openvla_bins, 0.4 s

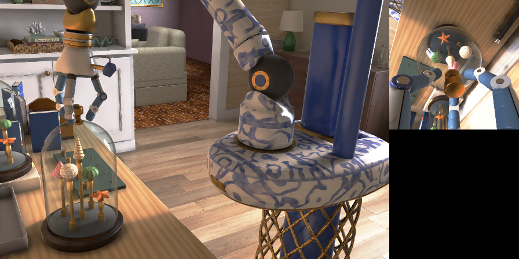R -264 -32 847, -13 96 26, -85 3 -52, 42, tips 0 -32 147, 24 14 146, -24 14 147. Base. Camera 547, 4 -94 -33

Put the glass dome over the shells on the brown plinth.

128 114 123 128 128 128 74 128 129 128 128 128 128 128 128 128 128 128 128
